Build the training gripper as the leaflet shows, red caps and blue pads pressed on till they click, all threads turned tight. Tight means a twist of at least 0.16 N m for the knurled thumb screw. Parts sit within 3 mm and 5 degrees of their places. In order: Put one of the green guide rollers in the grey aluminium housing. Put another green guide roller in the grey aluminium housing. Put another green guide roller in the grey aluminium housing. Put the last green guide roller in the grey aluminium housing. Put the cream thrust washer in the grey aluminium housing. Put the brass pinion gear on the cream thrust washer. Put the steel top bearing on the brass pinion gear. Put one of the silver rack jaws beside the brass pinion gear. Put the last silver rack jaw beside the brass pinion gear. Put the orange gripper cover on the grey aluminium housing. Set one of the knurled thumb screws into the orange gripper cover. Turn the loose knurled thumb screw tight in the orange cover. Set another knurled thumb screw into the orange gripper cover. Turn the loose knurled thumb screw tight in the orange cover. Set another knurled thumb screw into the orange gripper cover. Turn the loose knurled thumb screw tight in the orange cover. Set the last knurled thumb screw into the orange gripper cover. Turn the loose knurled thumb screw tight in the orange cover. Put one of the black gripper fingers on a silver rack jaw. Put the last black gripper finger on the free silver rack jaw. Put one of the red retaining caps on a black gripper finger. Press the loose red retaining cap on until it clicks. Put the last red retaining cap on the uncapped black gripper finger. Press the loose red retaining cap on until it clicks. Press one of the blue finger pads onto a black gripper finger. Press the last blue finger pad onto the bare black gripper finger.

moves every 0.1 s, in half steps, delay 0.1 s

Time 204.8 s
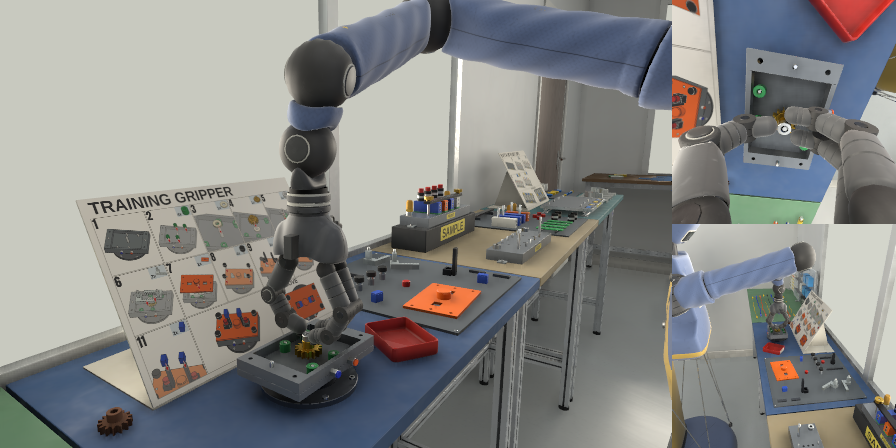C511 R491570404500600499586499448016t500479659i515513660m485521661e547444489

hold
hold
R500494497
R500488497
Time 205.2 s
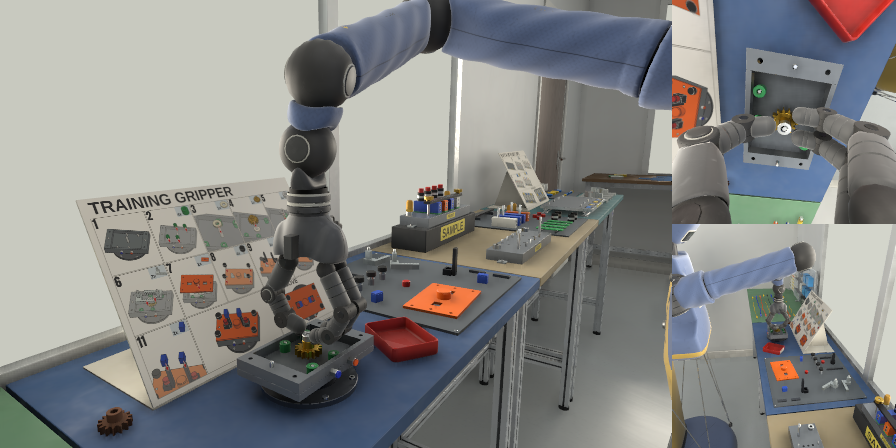C511 R491570404500600499586499448018t500479659i515519660m485520660e547443489

R501480498
R502470497
R501468496
R500476497
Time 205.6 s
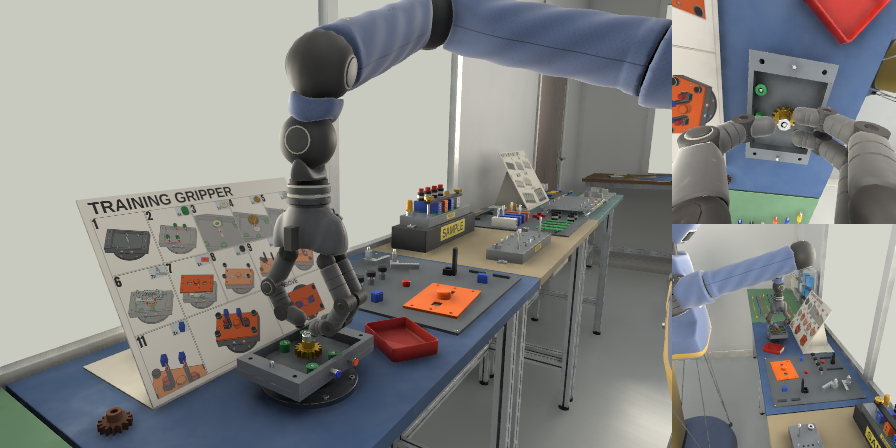C511 R492566404500600499586500448018t500479659i515519660m485520660e548440489

R500488497
R500494497
hold
hold
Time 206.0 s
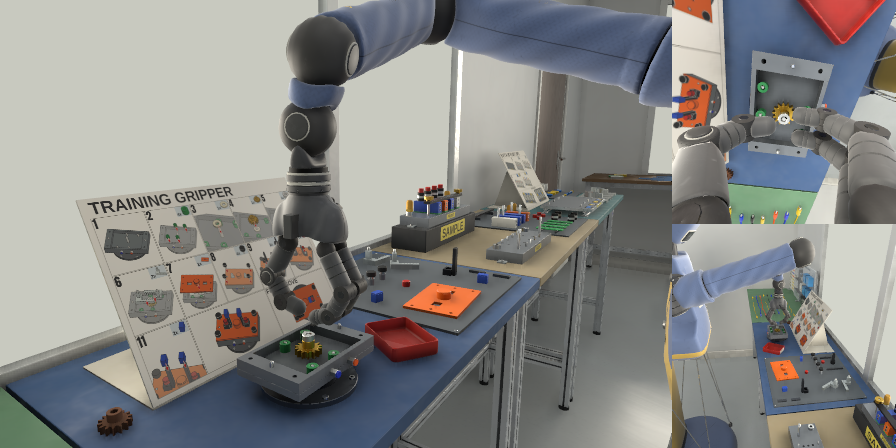C511 R491563404500600499586499448018t500479659i515519660m485520660e549439489

hold
Rt500497503i500503503m500502503
Rt500483514i500518514m500517514
Rt500460520i500544520m500543520
Rt500443516i500558516m500558516
Rt500446505i500553505m500553505
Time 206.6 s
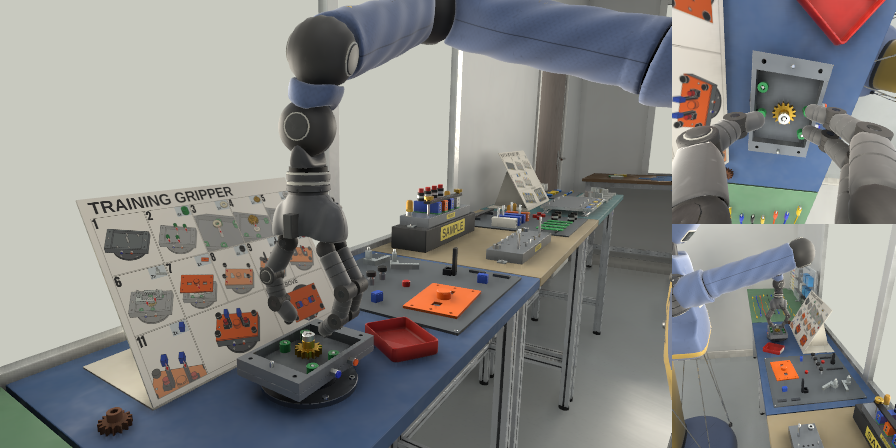C511 R491563404500600499586499448091t500444679i515557680m485557680e549439489

Rt500469499
Rt500484497i500515497m500515497
Rt500494498
Rt500495498
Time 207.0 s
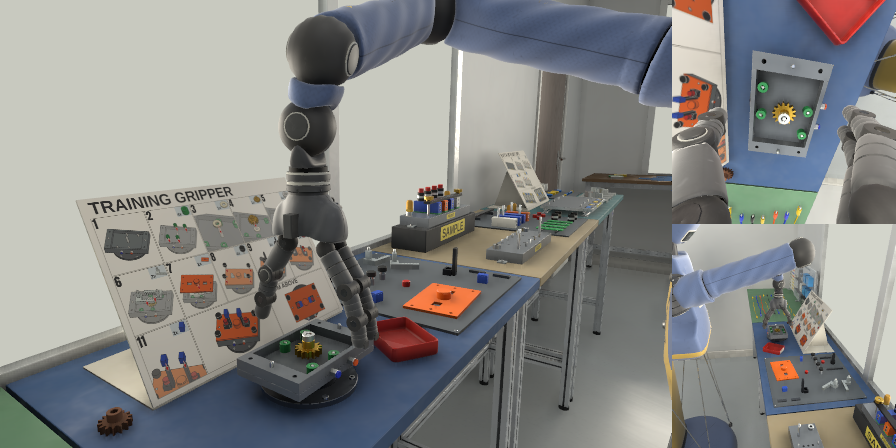C511 R492563404500600499586499448153t500409677i515590678m485590678e549439489

R500494497t500508500i500492500m500492500
R500484497t500512500i500489500m500488500
R503476502t500512500i500489500e510482503
R507472508500502500500t500509499i500490499m500490499
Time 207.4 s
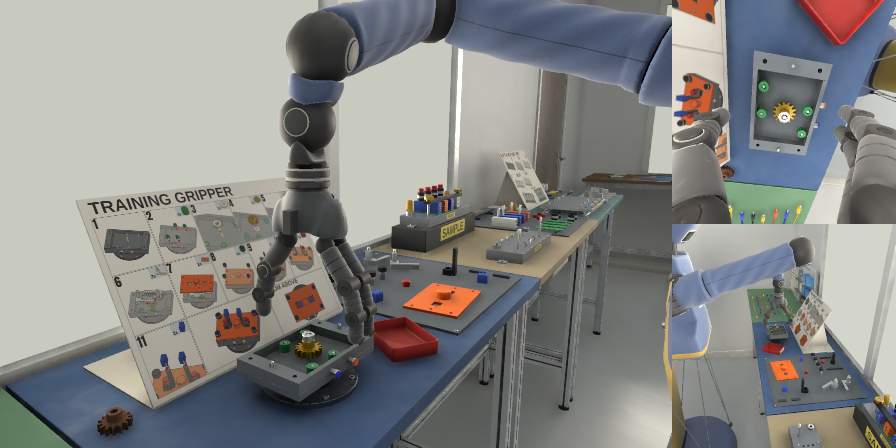C511 R492561405500600499586500448138t500420677i515579679m485579679e550437489

R514478524500504500500t500506499i500490499m500490499
R526490548500508500500t500506500i500489500m500489500
R536500571500510500500t500506500i500488500m500488500
R544502587501512498500t500507500i500488500m500488500e561502568
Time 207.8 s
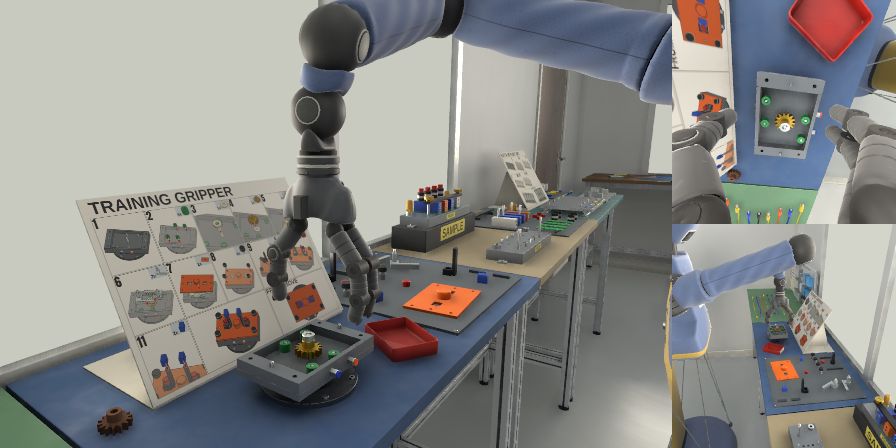C511 R496558415499600498583500444118t500427677i515567678m485567678e558436498

R549502594501514498500t500507500i500488500m500488500e571502572
R549502596501514498500t500508500i500488500m500488500e575504570
R548504595501514498500t500508500i500488500m500488500e579508571
R547504592501512498500t500509500i500488500m500488500e581510568
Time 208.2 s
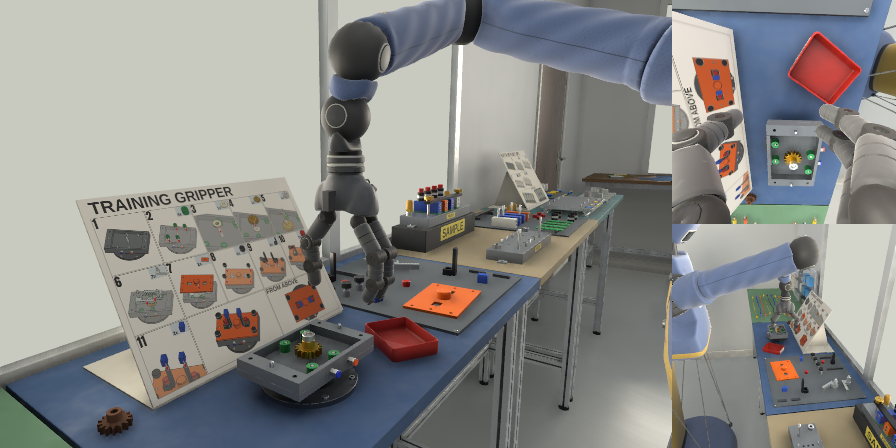C511 R507559436499600499577499436094t500436677i515552678m485553678e574436514

R548502595503514500500t500509500i500488500m500488500e584512565
R546502594503514500500t500510500i500488500m500488500e584508558
R544502597501514498500t500509500i500488500m500488500e585508553
R538502598501514498500t500511500i500488500m500488500e583514549
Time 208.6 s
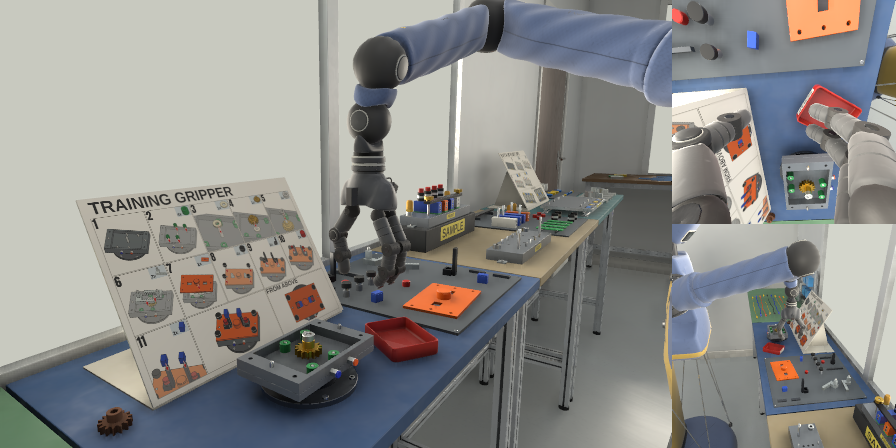C511 R517561457499600499570500428069t500447677i515539678m485539678e593438526

R531502600501514498500t500512500i500488500m500488500e581510542
R527504599501512498500t500512500i500488500m500488500
R520500599503512500500t500512500i500495500m500495500
R514502602503514500500t500512500i500495500m500495500
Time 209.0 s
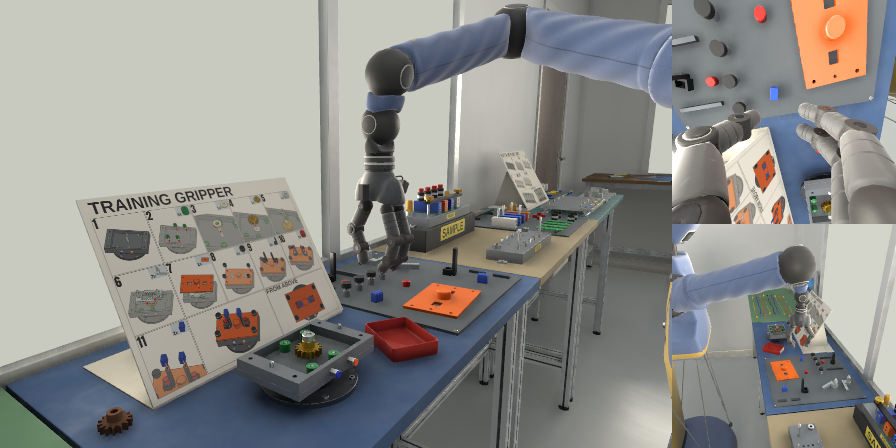C511 R523562479500600499562499422043t500461677i515526678m485526678e610440535

R509502603503514500500t500512500i500497500m500497500e557514524
R503502604503514500500t500505500i500499500m500499500e548512520
R499502606503514500500t500501499i500497499m500497499e541512516
R495502605502514501500t500504500i500499500m500499500e533512513
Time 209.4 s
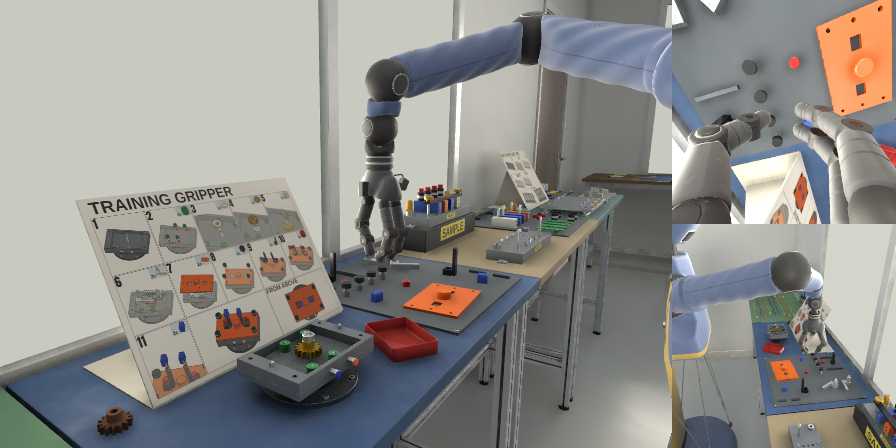C511 R524563503500600499554499416031t500470677i515524678m485524678e621443539

R494502606502514501500t500503499i500498499
R494500606503514500500i500499500m500499500
R496502606503514500500t500503500i500500501
R495502605503514500500t500501500i500499500
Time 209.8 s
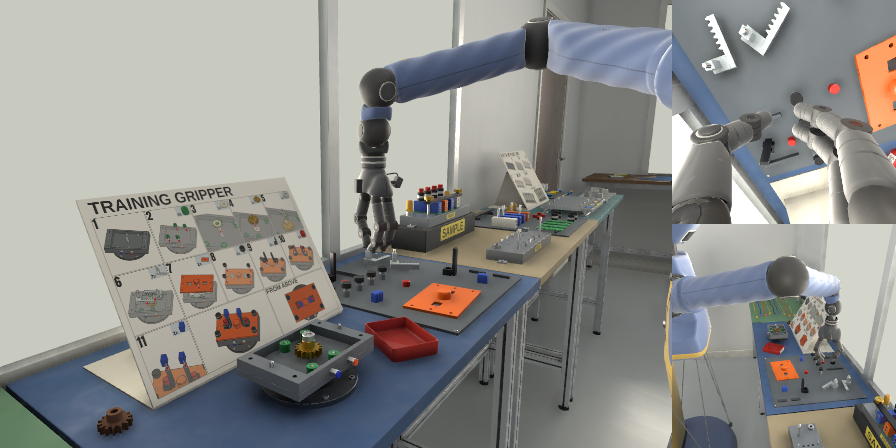C511 R523564526500600499545499410027t500474676i515522678m485523678e626446541

R496502600503512500500e505510504
R496500593503512500500t500501500i500500499e497506500
R496498578504510501500i500499500m500499500e494508501
R496498558504508501500e493512502
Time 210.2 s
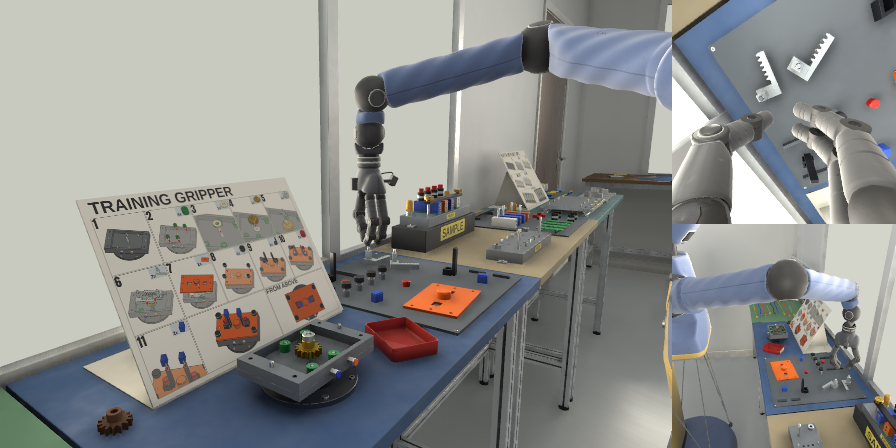C511 R522565547501600499537499407025t500475676i515522678m485522678e626447542

R497502536e493512502
R499510514502502501500i500501500m500501500e492510501
R500510503
R500504497
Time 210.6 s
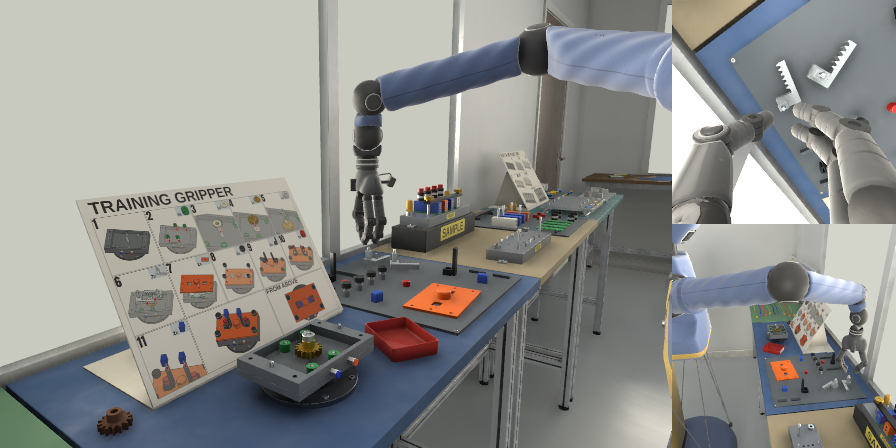C511 R522567553500600500534500406024t500475676i515522678m485522678e625448542

R501500496
hold
hold
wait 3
R498508496
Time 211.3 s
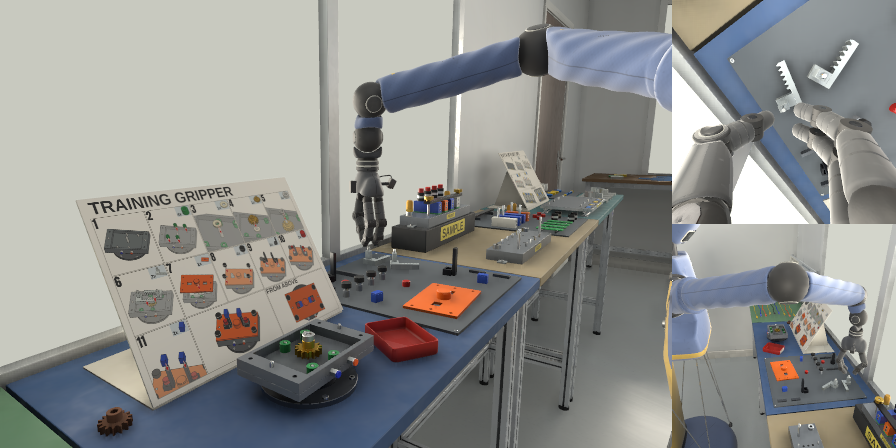C511 R522567552500600500534500406025t500475676i515522678m485523678e626449542

R497520498
R498530499500498500500
R501532498
R502524497500500500500
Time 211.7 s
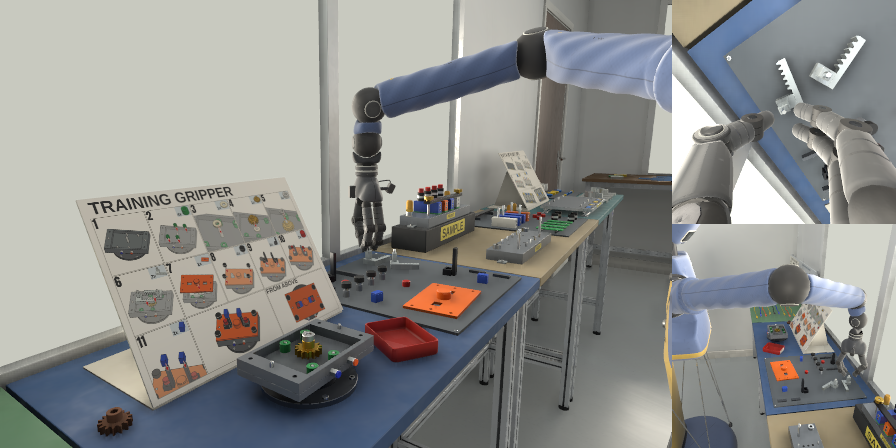C511 R521573552500600500535500406025t500475676i515522678m485523678e624452543

R501514496
R500506497
R500500497
hold
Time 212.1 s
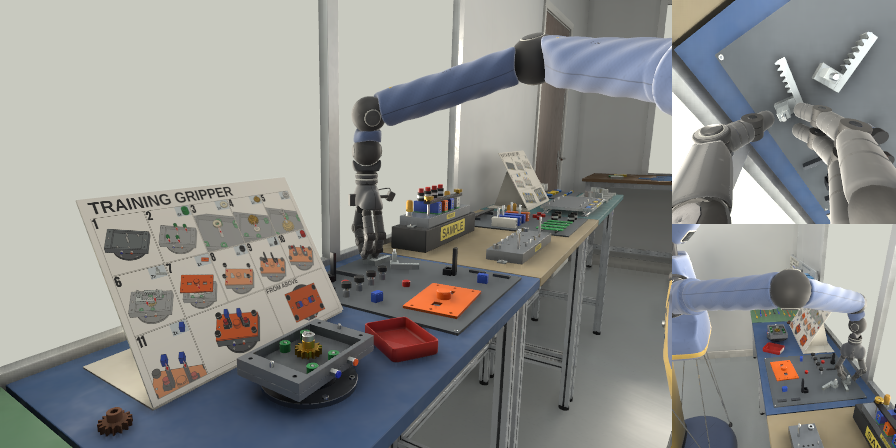C511 R521576552500600500535500406025t500475676i515522678m485523678e624453543

Rt500503500i500496500m500496500
Rt500504500
Ri500496500m500496500
Rt500504500i500496500m500495500
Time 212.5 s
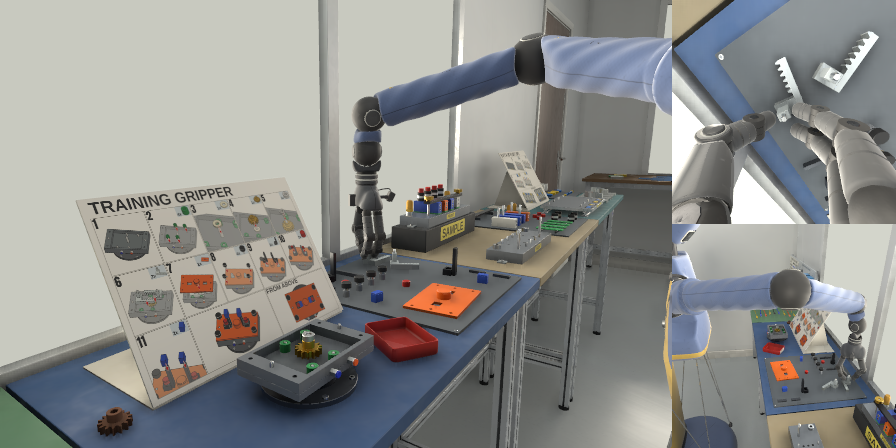C511 R521576552500600500535500406018t500479676i515519678m485519678e624453543

Rt500504500i500496500
Ri500496500m500496500
Rt500504500i500495500m500495500
Rt500504500i500501500
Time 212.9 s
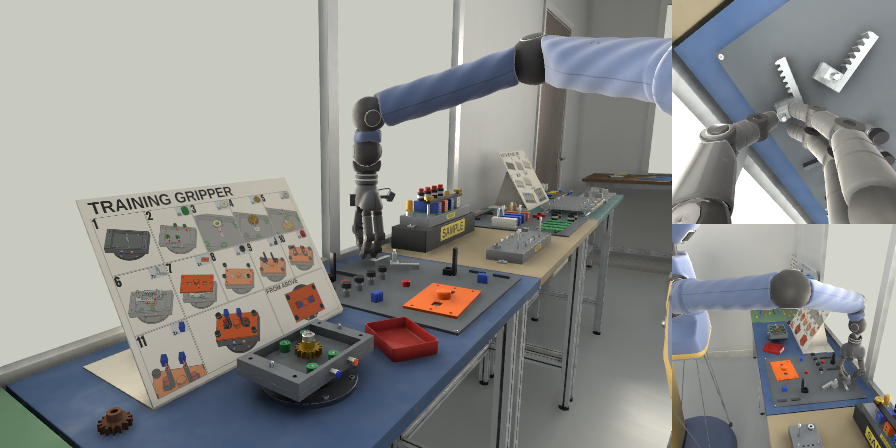C511 R521576552500600500535500406011t500482676i515516678m485515678e624453543

Rt500499500i500501500m500495500
Rm500495500
Rm500495500
Rt500502500i500498500m500500499
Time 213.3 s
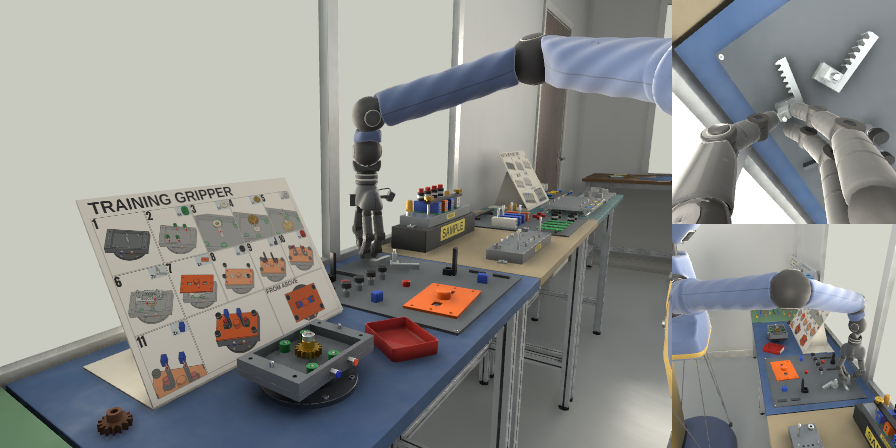C511 R521576552500600500535500406009t500482676i515517678m485509678e624453543

Rt500506498i500495498m500498498
Rt500510496i500492497m500496497
Rt500510496i500491497m500494498
hold
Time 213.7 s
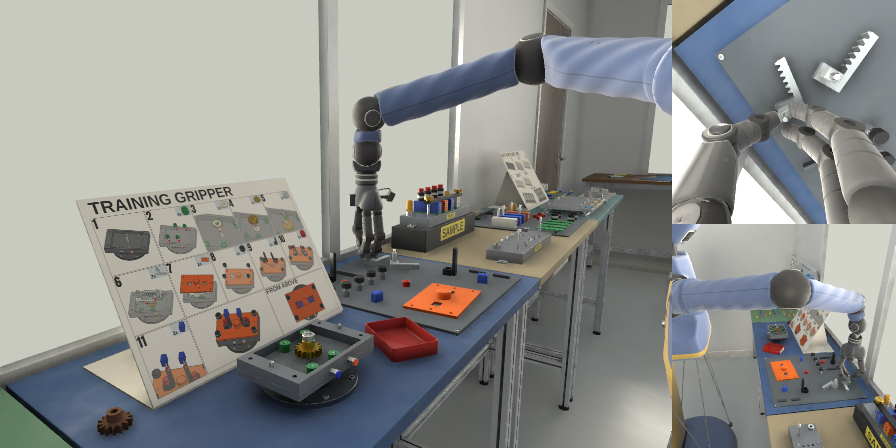C511 R521576552500600500535500406003t500485675i515516678m485506676e624453543

Ri500491497
hold
Ri500490497
R500496497i500490496
R500488497
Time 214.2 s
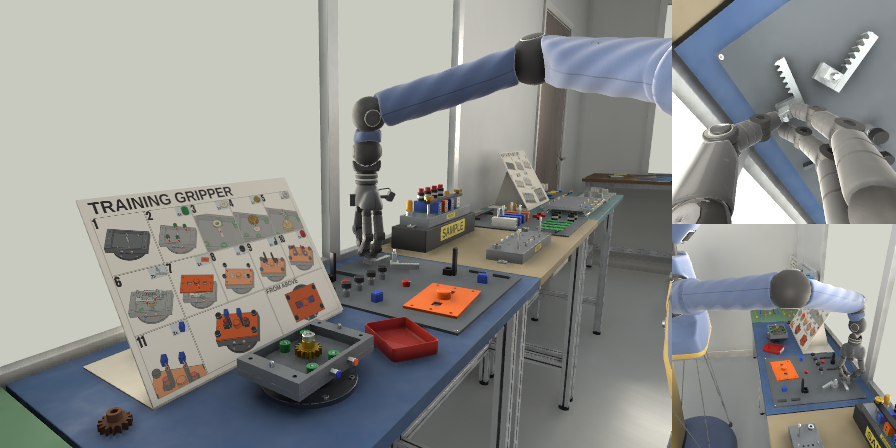C511 R521576552500600500535500406001t500486675i515516678m485503675e624453543

R501478496
R502460497
R501444496
R500434487e499468492
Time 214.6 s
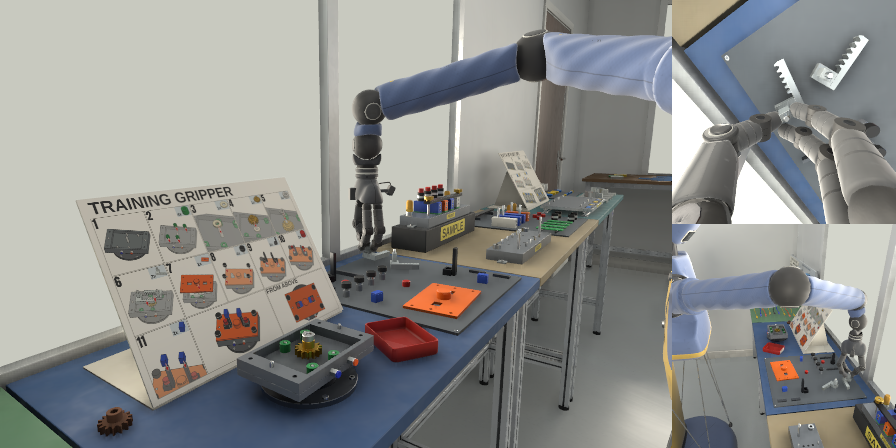C511 R521569552500600500535500406001t500486675i515516678m485503675e625450542

R497432475
R495448451
R495470428500500497500
R491486407
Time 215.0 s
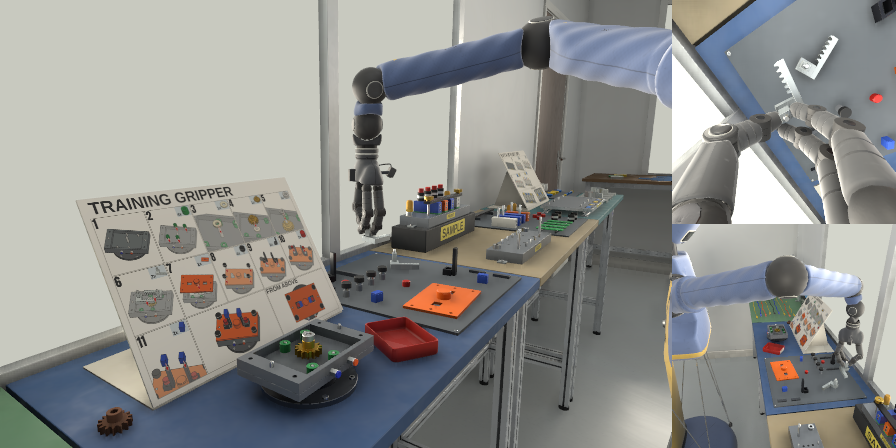C511 R520558543500600500535500406001t500486675i515516678m485503675e625444541

R490492396500498497500e472492491
R489494393e463474482
R490492391500498497500e460462477
R492492390e460474479
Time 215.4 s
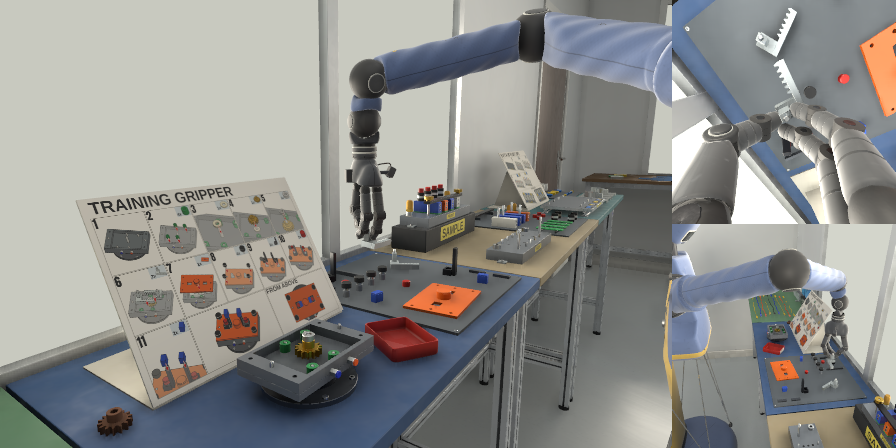C511 R518558521502600501536500407001t500486675i515516678m485503675e619438537

R491494394497500498500e462488483
R489496393
R491494394t500506498i500489496
R489494393498498499500
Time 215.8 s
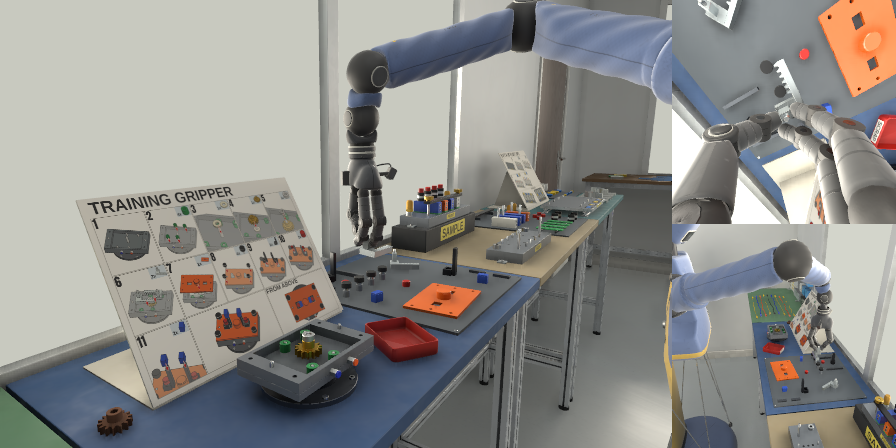C511 R516557498503600500536499407001t500486675i515516678m485503675e610436533

R486494393500498497500e444496477
R483494391498498496500e438494472
R481494394e438496469
R477494396e437496467
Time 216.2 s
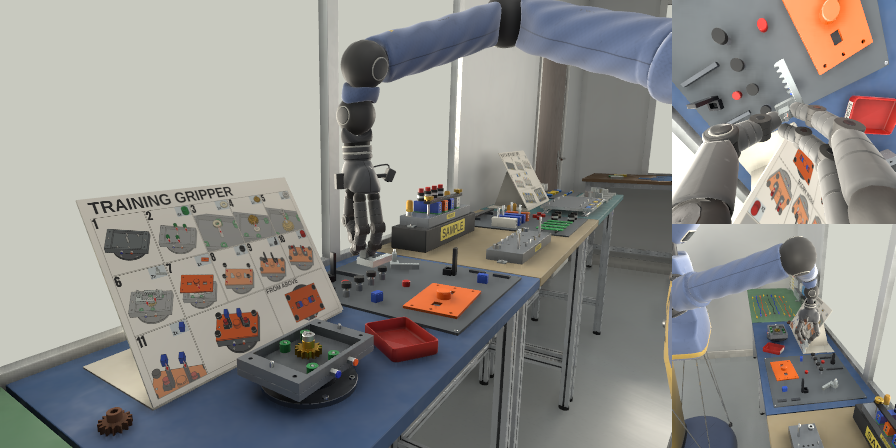C511 R512556475505600500537499407001t500486675i515516678m485503675e597434527

R476494398498500499500
R473494398498498499500
R471494400500498497500
R467494399e428478439
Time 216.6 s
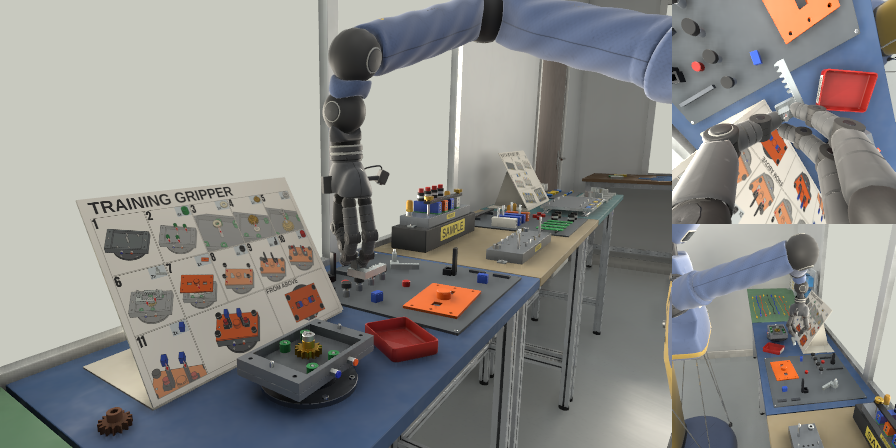C511 R506555454506600500538498408001t500486675i515516678m485503675e581433517

R463494398498500499500e429464428
R461492399498498499500i500488495e433478433
R462494402e434498439
R461494404498500499500e435504440
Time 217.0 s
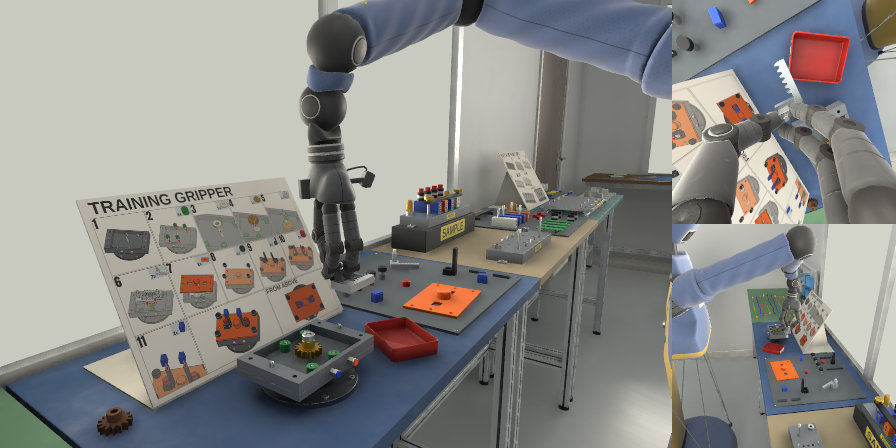C511 R498555432507600500539497408001t500486675i515516678m485503675e566427502

R462494402498500499500e435508434
R461494399498498499500e437506431
R461496399
R463494403
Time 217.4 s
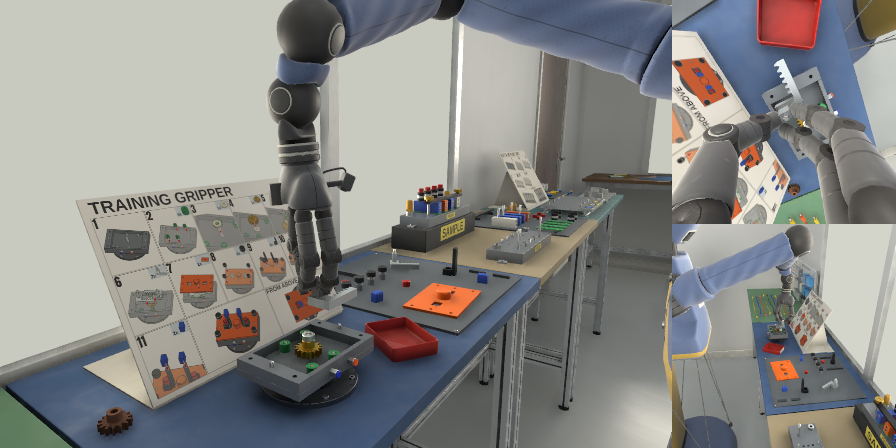C511 R489554411508600500539496408001t500486675i515516678m485503675e552428486

R466496413500500500500
R472500428
R480508444500498500500
R489522469
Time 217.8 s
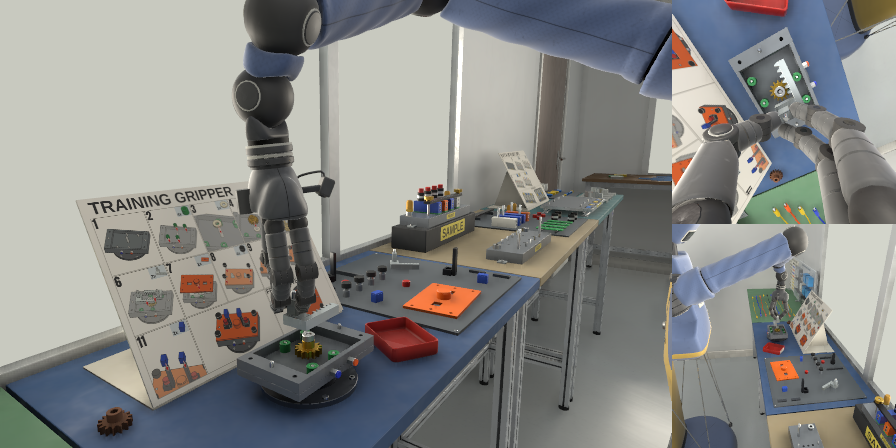C511 R483555396509600500540496408001t500486675i515516678m485503675e542430474

R495534486e483524489
R498530496e490520500
R500520497e493516502
R502510497e498510503
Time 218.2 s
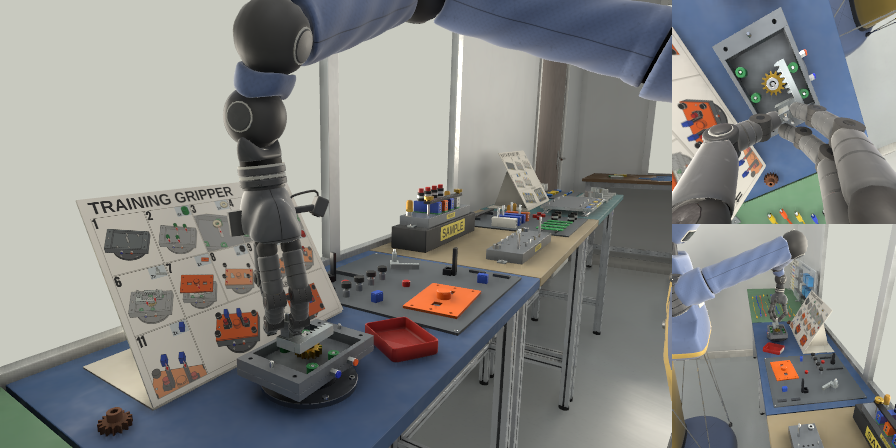C511 R482561394509600500540496408001t500486675i515516678m485503675e540434472

hold
R501498498
hold
hold
hold
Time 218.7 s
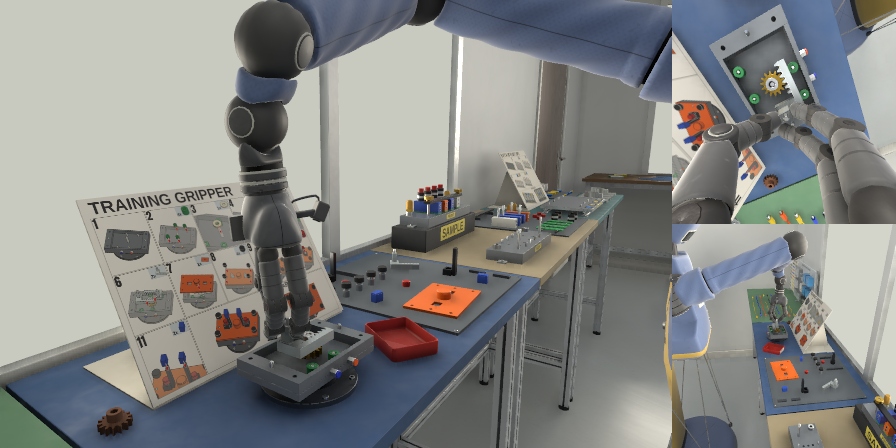C511 R482562394509600500540496408001t500486675i515516678m485503675e540434472

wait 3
R501504498498502499500
R503510500497504500500
R502512501
R501510498500502500500
